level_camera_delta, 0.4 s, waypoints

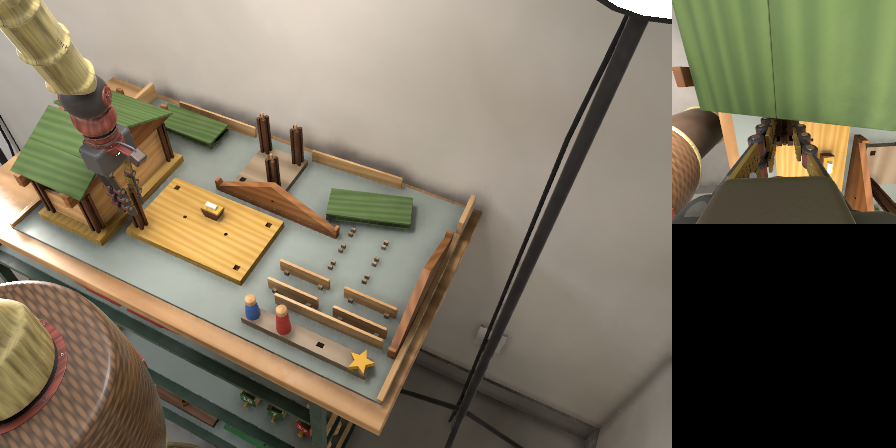R -430 910 812, 1 100 2, 45 -2 89, 21. Base. Camera 1025, 0 77 63, 100 0 0

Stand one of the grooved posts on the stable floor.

R500501500500500500517 B500500500
